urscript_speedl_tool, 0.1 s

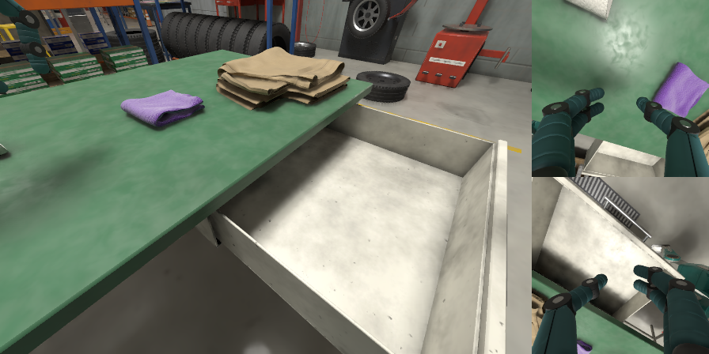R 300 70 179, -6 99 10, -1 10 -100, 36, tips 0 -27 145, 12 26 147, -12 26 147. L -327 79 288, 6 100 7, 25 -8 96, 45, tips 0 31 146, 12 -30 147, -12 -31 146. Base. Head 0 43. Camera 1040, 0 68 73, 100 0 0

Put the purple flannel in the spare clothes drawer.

speedl(in_tool([0.000, 0.000, 0.000, 0.00, 0.00, 0.00]), a=5) # right
rq_move(182) # right
set_thumb([0.000, 0.000, 0.000]) # right
set_index([0.000, 0.000, 0.000]) # right
set_middle([0.000, 0.000, 0.000]) # right
speedl(in_tool([0.011, 0.123, 0.065, -0.08, -0.03, 0.48]), a=5) # left
rq_move(164) # left
set_thumb([0.000, 0.000, 0.000]) # left
set_index([0.000, 0.000, 0.000]) # left
set_middle([0.000, 0.000, 0.000]) # left
set_base([0.000, 0.000, 0.00])
set_head([0.00, 0.00])
